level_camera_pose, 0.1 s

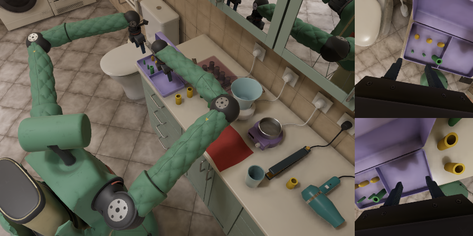R -89 1067 1059, 13 99 7, 43 1 -90, 60. L -254 1028 1251, 7 100 6, 59 1 -81, 60. Base. Camera 1990, -3 81 58, 100 3 0
R478767515513599507543501410060 L437757563507600506559501419060 B500500500

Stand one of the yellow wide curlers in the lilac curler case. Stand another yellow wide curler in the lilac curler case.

R488767503513599505539500408060 L445759551508599506558500419060
